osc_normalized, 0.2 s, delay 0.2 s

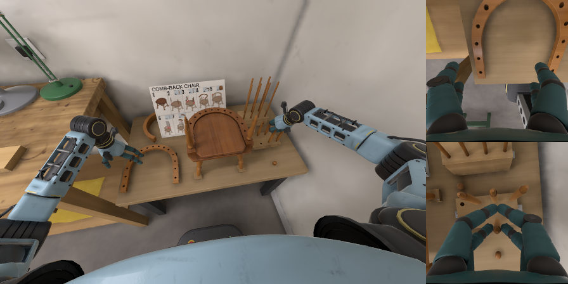R 577 -406 146, 43 -2 -90, -6 -100 0, 0, tips 19 -6 131, 19 8 132, -19 14 131, -19 -14 131. L 474 332 160, 0 0 -100, 0 -100 0, 112, tips 19 66 131, 19 -66 131, -19 -66 131, -19 66 131. Base. Head -8 54. Camera 125 -10 717, 58 -8 -81, -14 -99 0

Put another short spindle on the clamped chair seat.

[-0.001, -0.001, 0.061, 0.000, 0.000, 0.000, 1.00, 0.000, 0.011, 0.002, 0.000, 0.000, 0.000, 0.000, 0.000, 0.000, 0.000, 0.006, -0.001, 0.000, 0.000, 0.000, 0.000, 0.000, 0.000, -1.00, 0.000, 0.000, 0.000, 0.000, 0.000, 0.000, 0.000, 0.000, 0.000, 0.000, 0.000, 0.000, 0.000, 0.000, 0.000, 0.000, 0.000]
